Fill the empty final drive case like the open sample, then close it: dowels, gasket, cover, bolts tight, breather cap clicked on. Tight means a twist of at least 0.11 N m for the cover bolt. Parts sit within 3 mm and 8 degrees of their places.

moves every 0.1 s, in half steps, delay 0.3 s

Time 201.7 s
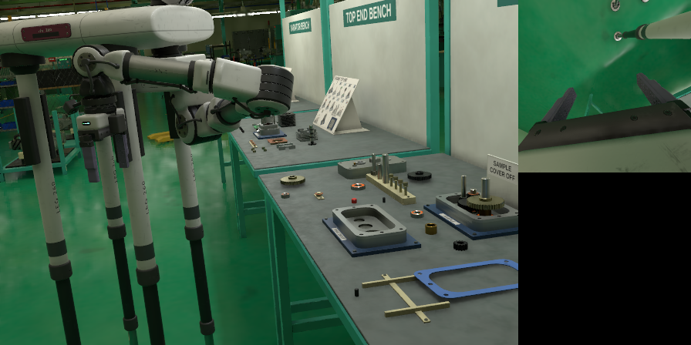C514 R415562526500600500525500597110e502526531

hold
hold
hold
hold
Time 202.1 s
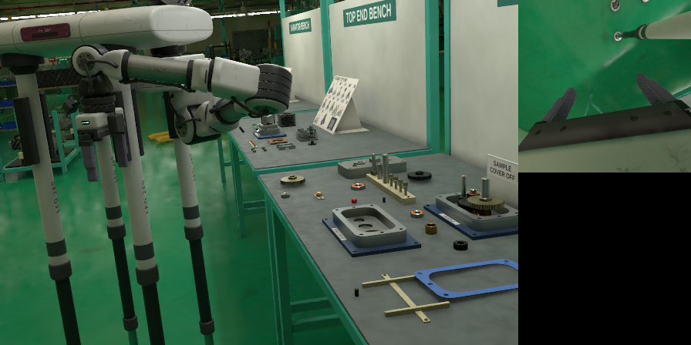C514 R414562526500600500525500597110e501526532

B499501500
B491503500
B482507500
B478509500
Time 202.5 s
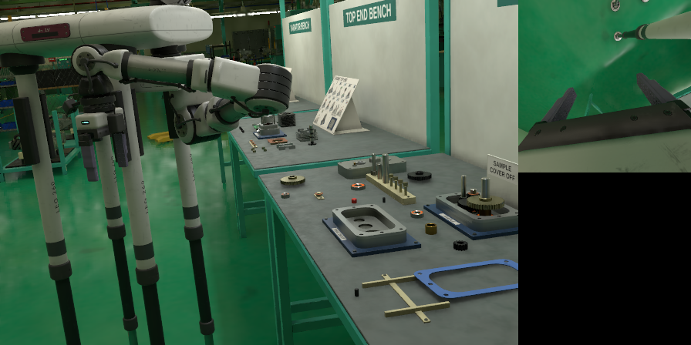C514 R414562526500600500525500597110e501526532

B485506500
hold
hold
hold
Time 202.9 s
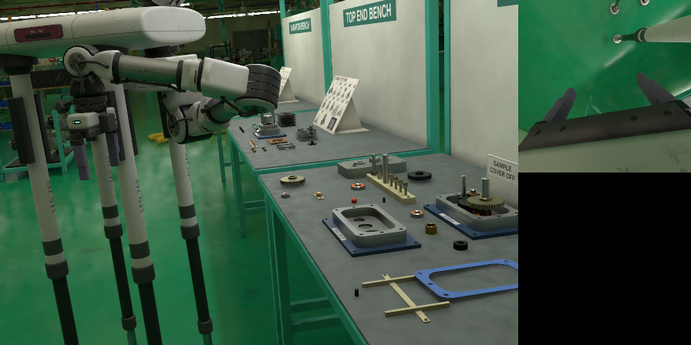C514 R408562531500600500525500597110e496526536

hold
hold
hold
hold
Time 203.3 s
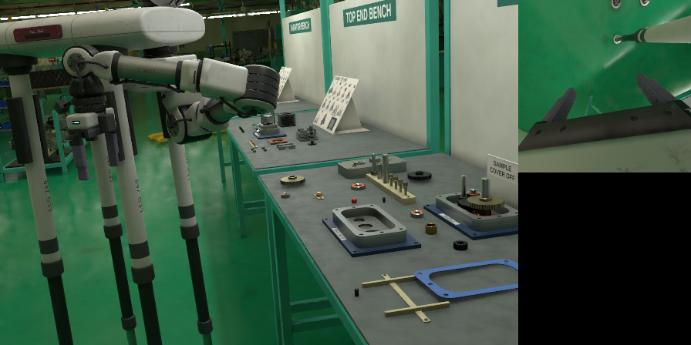C514 R408562531500600500525500597110e495526537

hold
B498501500
B491505500
B482510500
B479511500
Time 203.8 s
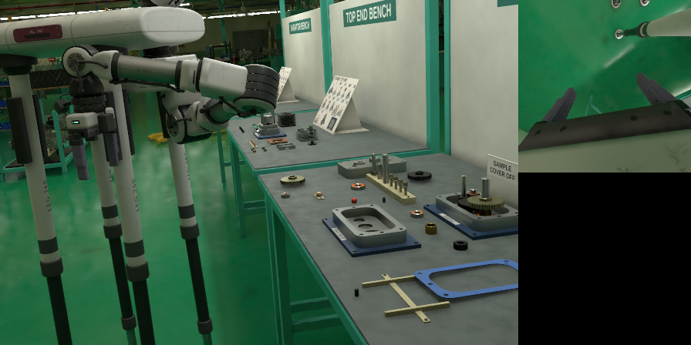C514 R408562531500600500525500597110e495526537

B486507500
hold
hold
hold
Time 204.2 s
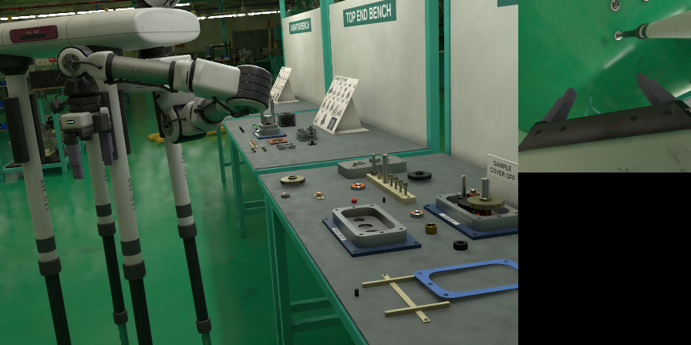C514 R403562536500600500525500597110e490526541

hold
hold
hold
hold
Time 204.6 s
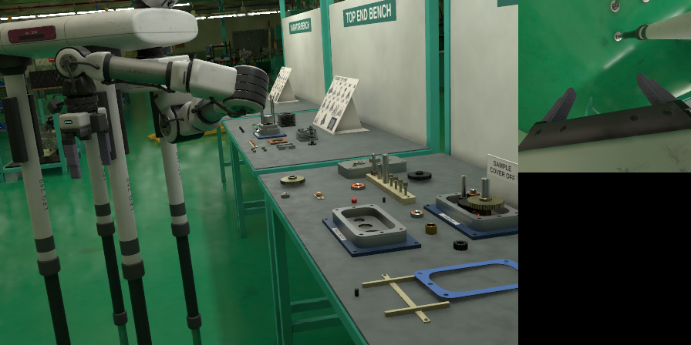C514 R402562536500600500525500597110e489526542

hold
B502499500
B510494500
B519489500
B521487500
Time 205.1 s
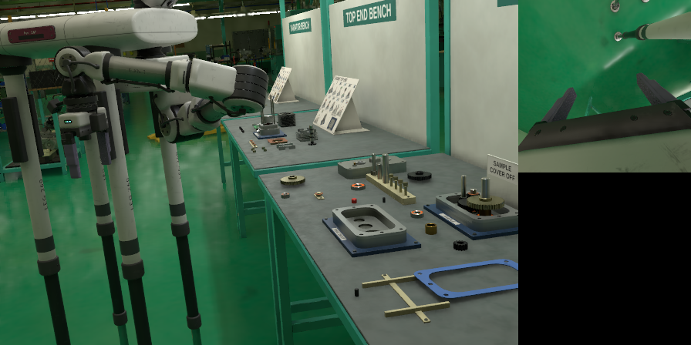C514 R402562537500600500525500597110e489526542

B513492500
hold
hold
hold
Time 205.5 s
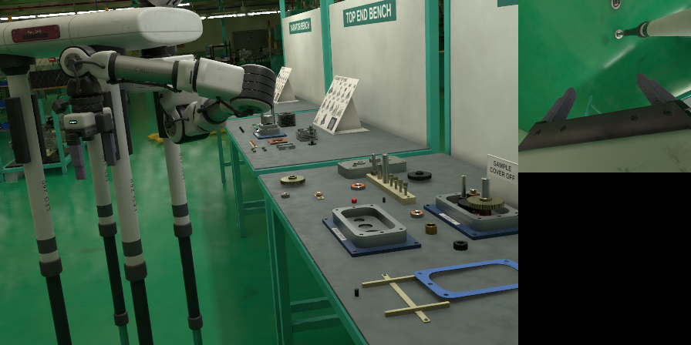C514 R408562530500600500525500597110e495526536

hold
hold
hold
hold
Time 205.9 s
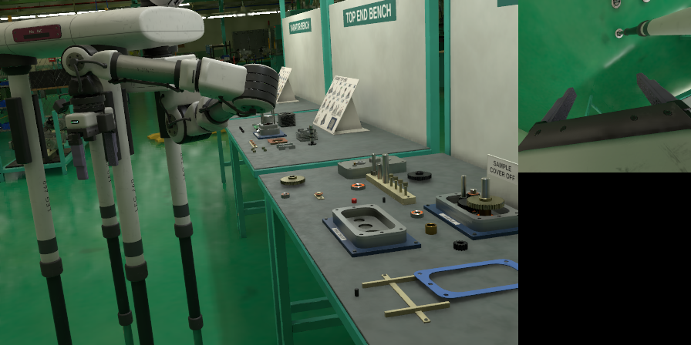C514 R408562531500600500525500597110e495526536

hold
B502499500
B510497500
B520494500
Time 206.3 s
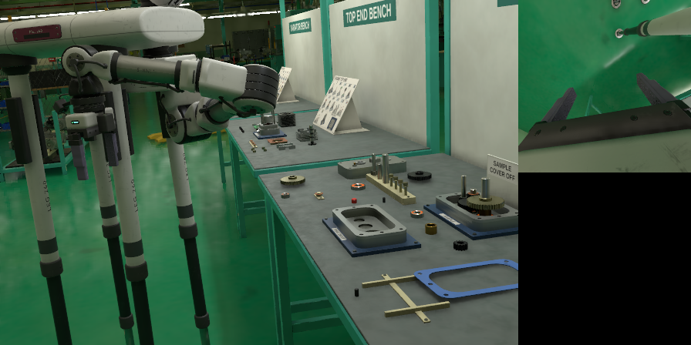C514 R408562531500600500525500597110e495526536

B522493500
B513495500
hold
hold
